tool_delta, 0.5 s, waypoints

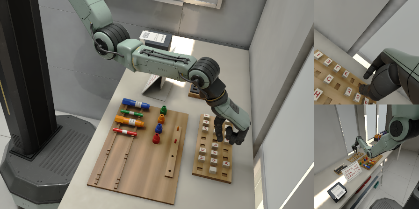R 307 722 664, -2 100 -8, 97 0 -24, 7, tips 20 38 149, 21 75 150, 8 52 89, -13 48 80. Base. Camera 805, 8 67 74, 99 -11 0

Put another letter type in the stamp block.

R452518535500498500502t500499500i500501500m500500500r500500501 B500500500
